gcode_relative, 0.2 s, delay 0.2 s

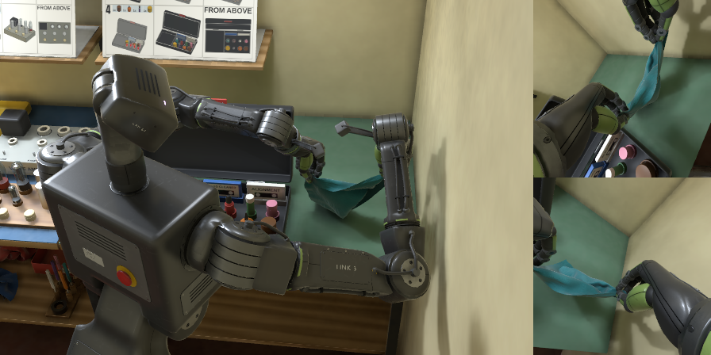R 553 -248 1004, 1 0 -100, 95 30 1, 0, tips 16 46 121, 20 57 125, 4 54 124, -13 52 122, -28 54 109. L 480 -92 969, -1 -1 -100, -100 9 1, 0, tips 17 -44 122, 22 -58 125, 4 -53 124, -12 -53 122, -28 -54 109. Base. Camera -543 -721 1953, 62 46 -63, 57 -82 -4

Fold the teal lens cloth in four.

T1 G91 G1 X4.2 Y2.1 Z20.9
T2 G91 G1 X2.5 Y3.5 Z23.5
